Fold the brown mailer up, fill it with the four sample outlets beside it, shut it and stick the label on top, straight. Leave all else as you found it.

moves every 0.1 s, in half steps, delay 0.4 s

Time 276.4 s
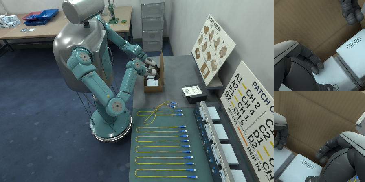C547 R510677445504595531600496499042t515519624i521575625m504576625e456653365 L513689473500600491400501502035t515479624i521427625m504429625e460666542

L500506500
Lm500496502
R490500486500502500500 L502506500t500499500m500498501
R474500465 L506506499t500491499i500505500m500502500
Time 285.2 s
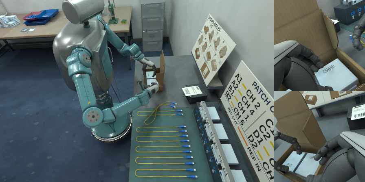C547 R504676429476549584597515520030t515525624i521569625m504570625e434641342 L508679461502593464400506508043t514483625i521425625m503424626e455669542

R492502533468506484500i500501500 L505498564486500510500
R492502531468506484500 L510498547473506513500
R492502531468506484500 L511498541467508514500
R492502531466506484500 L511498541463508514500
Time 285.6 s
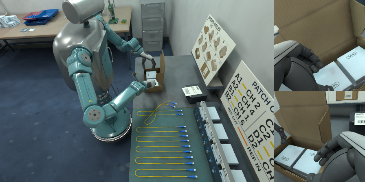C547 R502677434483567572598509515029t515525624i521568625m504569625e436640342 L507678478502595467400504503042t515482625i521425625m504424626e451668553

R492504533466506486500m500499500 L511498541463508514500
R497502540472504487500e546532559 L511498541463506514500
R511502561483502493500e552532572 L511500539465506514500
R524504580e554532585 L509502538465508514500
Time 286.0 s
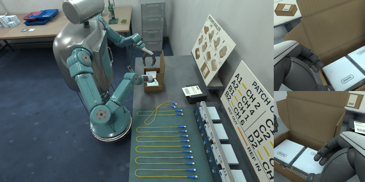C547 R500678441494583555600500510030t515525624i521569625m504570625e441648349 L508678489493588453400496506042t515482625i521425625m504424626e445664566

R529506589e551526589 L511500539463508514500
R529506589e545520587 L513500539463506514500
R528510582e536514582 L522500536465504514500
R526518572e522512567 L539500531467504512500
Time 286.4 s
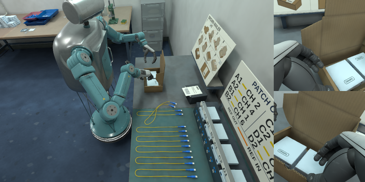C547 R501679449504592538600493507029t515525624i521569625m504569625e450656362 L510677496482571432402488514042t515482625i521425625m504424626e438660575

R522534549e506512544 L567500520476500508500
R515542527e496512522 L588500508485494505500
R508536512 L596500497493492503500
R504526503 L599500494500490500500
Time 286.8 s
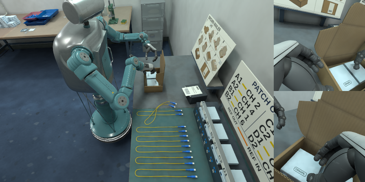C547 R508681470503593537600494507029t515525624i521569625m504569625e461660384 L514676505472546416404483523042t515482625i521425625m504424626e438660575

R500522500 L599502490502488498500
R500518500 L587502481502490500500
R498518500m500502501 L548502462502494500500
Rt500499501 L510502447502500500500
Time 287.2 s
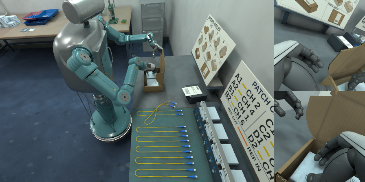C547 R511688475503593537600493507029t515525624i521569625m504569625e460663387 L533675506473536411404482522042t515482625i521425625m504424626e453660565

L483504448502514500500
Rm499502502 L471502460500522500500
Rm499502502 L462500487
Rt499498501 L456500506500504500500
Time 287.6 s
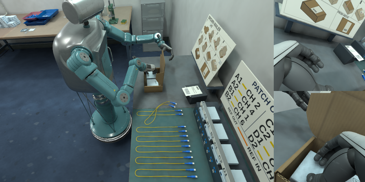C547 R511689475504592538599492507029t515525624i521569625m504568624e460663387 L547675502477536410403482517042t515482625i521425625m504424626e463657558

Rm499503502 L455500510
L460500499
R498518498m499504502 L464500487
L468502476t500505500
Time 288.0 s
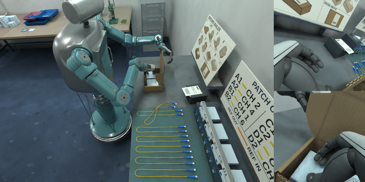C547 R511689475504592538599493508028t516525624i521569625m504568624e460663387 L540675494468537413405482527041t515481625i521425625m504424626e460660558

Rt499498500 L474500465t501506500
Rt499497500 L484500456t501507500
Rm500505503 L494500452t502507501
L507502448
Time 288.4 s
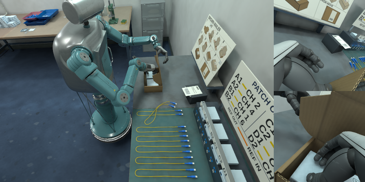C547 R511689476504592538599493508028t515525625i521569625m504568625e460663387 L532675494468537413405482527037t514477624i521425625m504424626e455662561

Rm500506503 L519502451t502503501
L529502454500500500500
L540500460t502499500
Rm499507503 L540500469t502497500
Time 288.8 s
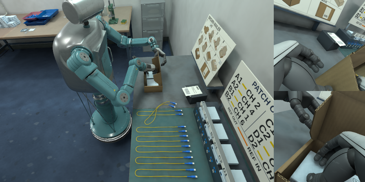C547 R511689476504592538599492507029t515525624i521569625m504568625e460663387 L528675486468537413405482527043t514483624i521425625m504424626e453664559

L526502482t502496500
Rt498497501m499508503 L511502494t501494500
hold
Lt500494499
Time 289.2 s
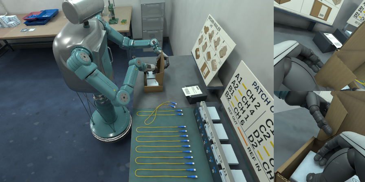C547 R511689475505592538599492507029t516525624i521569625m504568625e460663387 L534675477467537413406482528047t515487625i521425625m504424626e459663552

Rt498496500m499508503 Lt500494499
Rt498495500 L497502506
Rm499508503 L476502520
L461500536t500496500
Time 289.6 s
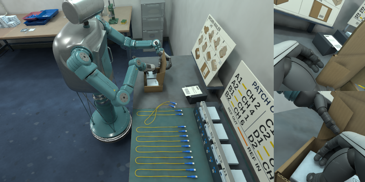C547 R511689476505592538599492507028t515526625i521569625m504568625e460663387 L537675474468537413406482528045t516484625i521425625m504424626e462662549

Rm499509503 L460500550
L472502556t499498500
L485502560t499501500
L495502562t499503500
